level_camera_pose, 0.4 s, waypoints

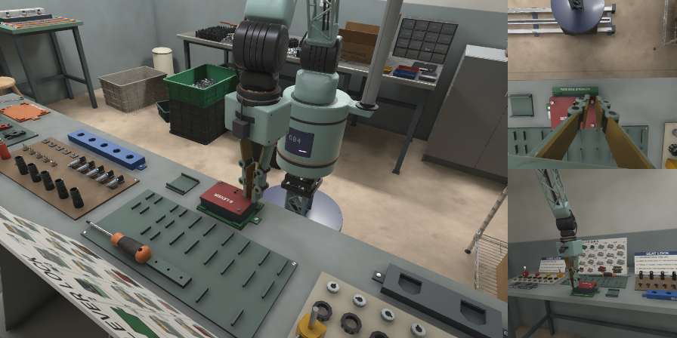R 21 472 605, 0 100 0, 76 0 -65, 14. Base. Camera 1386, 3 56 83, 100 -5 0
R505618401500600500576500435014 B500500500

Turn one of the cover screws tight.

R505618401500600500551500414000
